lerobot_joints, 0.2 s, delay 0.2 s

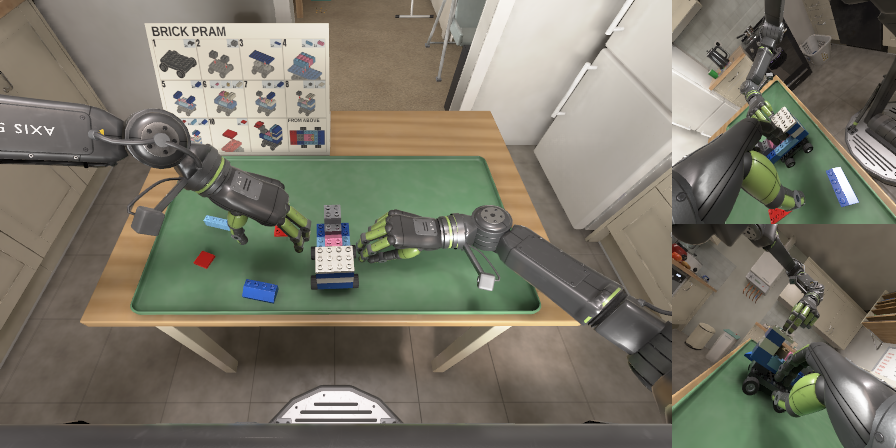R joints 28 43 -50 90 134 -56 -95, 392 -64 58, -1 70 -72, -2 72 70, 12, tips 15 33 125, 23 59 125, 6 60 125, -10 40 66, -21 39 59. L joints 114 47 -130 117 -52 34 126, 369 107 152, 1 -1 -100, 8 100 -1, 80, tips 15 0 124, 23 -94 125, 6 -95 125, -10 -40 66, -21 -39 59. Torso joints 456. Base. Head 0 55. Camera 94 0 594, 57 0 -82, 0 -100 0
{"right_j1.pos": 27.9, "right_j2.pos": 42.9, "right_j3.pos": -49.9, "right_j4.pos": 89.9, "right_j5.pos": 134.3, "right_j6.pos": -55.9, "right_j7.pos": -95.2, "right_grip.pos": 12, "right_thumb_x.pos": 15.4, "right_thumb_y.pos": 33.1, "right_thumb_z.pos": 124.7, "right_index_x.pos": 23.3, "right_index_y.pos": 59.5, "right_index_z.pos": 125.1, "right_middle_x.pos": 6.0, "right_middle_y.pos": 60.4, "right_middle_z.pos": 125.2, "right_ring_x.pos": -10.1, "right_ring_y.pos": 40.4, "right_ring_z.pos": 66.1, "right_little_x.pos": -21.3, "right_little_y.pos": 39.4, "right_little_z.pos": 59.4, "left_j1.pos": 113.7, "left_j2.pos": 46.8, "left_j3.pos": -129.6, "left_j4.pos": 117.2, "left_j5.pos": -51.8, "left_j6.pos": 34.4, "left_j7.pos": 126.3, "left_grip.pos": 83, "left_thumb_x.pos": 14.6, "left_thumb_y.pos": 0.4, "left_thumb_z.pos": 123.9, "left_index_x.pos": 23.2, "left_index_y.pos": -94.1, "left_index_z.pos": 125.1, "left_middle_x.pos": 6.4, "left_middle_y.pos": -94.5, "left_middle_z.pos": 125.5, "left_ring_x.pos": -9.8, "left_ring_y.pos": -39.9, "left_ring_z.pos": 66.0, "left_little_x.pos": -21.4, "left_little_y.pos": -39.0, "left_little_z.pos": 59.3, "t1.pos": 456.3, "forward.pos": 0.0, "left.pos": 0.0, "turn_left.pos": 0.0, "pan.pos": 0.0, "tilt.pos": 55.1}

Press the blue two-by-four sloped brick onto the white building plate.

{"right_j1.pos": 33.6, "right_j2.pos": 37.0, "right_j3.pos": -50.5, "right_j4.pos": 78.2, "right_j5.pos": 134.2, "right_j6.pos": -61.9, "right_j7.pos": -96.6, "right_grip.pos": 12, "right_thumb_x.pos": 15.4, "right_thumb_y.pos": 33.3, "right_thumb_z.pos": 124.1, "right_index_x.pos": 23.4, "right_index_y.pos": 59.4, "right_index_z.pos": 125.2, "right_middle_x.pos": 6.0, "right_middle_y.pos": 60.4, "right_middle_z.pos": 125.5, "right_ring_x.pos": -10.1, "right_ring_y.pos": 40.6, "right_ring_z.pos": 65.8, "right_little_x.pos": -21.0, "right_little_y.pos": 39.5, "right_little_z.pos": 59.5, "left_j1.pos": 101.7, "left_j2.pos": 54.0, "left_j3.pos": -127.5, "left_j4.pos": 117.4, "left_j5.pos": -59.6, "left_j6.pos": 37.5, "left_j7.pos": 116.6, "left_grip.pos": 84, "left_thumb_x.pos": 14.7, "left_thumb_y.pos": 1.0, "left_thumb_z.pos": 124.5, "left_index_x.pos": 22.9, "left_index_y.pos": -94.1, "left_index_z.pos": 125.7, "left_middle_x.pos": 6.3, "left_middle_y.pos": -94.7, "left_middle_z.pos": 125.5, "left_ring_x.pos": -9.8, "left_ring_y.pos": -39.9, "left_ring_z.pos": 66.2, "left_little_x.pos": -20.7, "left_little_y.pos": -38.9, "left_little_z.pos": 59.3, "t1.pos": 456.4, "forward.pos": 0.0, "left.pos": 0.1, "turn_left.pos": 0.0, "pan.pos": 0.1, "tilt.pos": 55.0}
